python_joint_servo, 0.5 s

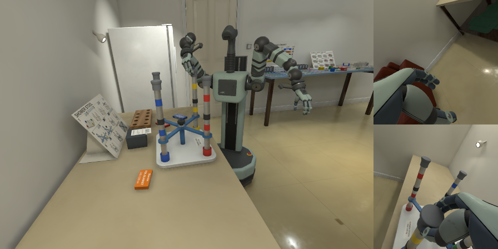R joints 144 18 66 62 60 -36 -27, 574 -69 386, -1 40 -92, 99 10 3, 28, tips 14 19 104, 20 61 106, 4 59 105, -9 36 47. L joints 158 -1 -56 119 -23 -9 5, 397 489 166, -1 0 -100, -77 -64 1, 57, tips 13 -4 104, 20 -74 105, 5 -74 105, -8 -34 55. Torso joints 532. Base. Camera 1512 389 521, -80 -45 -40, -46 88 -5
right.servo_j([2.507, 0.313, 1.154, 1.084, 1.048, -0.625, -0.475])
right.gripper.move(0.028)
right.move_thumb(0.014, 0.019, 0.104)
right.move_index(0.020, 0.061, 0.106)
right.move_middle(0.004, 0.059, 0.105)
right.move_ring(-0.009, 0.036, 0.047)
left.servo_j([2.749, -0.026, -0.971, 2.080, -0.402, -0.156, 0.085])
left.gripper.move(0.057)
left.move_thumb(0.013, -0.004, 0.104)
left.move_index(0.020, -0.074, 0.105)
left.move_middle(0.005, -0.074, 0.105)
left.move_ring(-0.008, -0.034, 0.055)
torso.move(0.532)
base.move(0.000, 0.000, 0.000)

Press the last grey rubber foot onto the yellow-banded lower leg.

right.servo_j([2.516, 0.280, 1.129, 1.036, 1.063, -0.669, -0.491])
right.gripper.move(0.014)
right.move_thumb(0.016, 0.052, 0.091)
right.move_index(0.018, 0.041, 0.100)
right.move_middle(0.004, 0.043, 0.099)
right.move_ring(-0.009, 0.036, 0.046)
left.servo_j([2.752, -0.027, -0.973, 2.081, -0.403, -0.158, 0.084])
left.gripper.move(0.058)
left.move_thumb(0.013, -0.005, 0.104)
left.move_index(0.021, -0.074, 0.106)
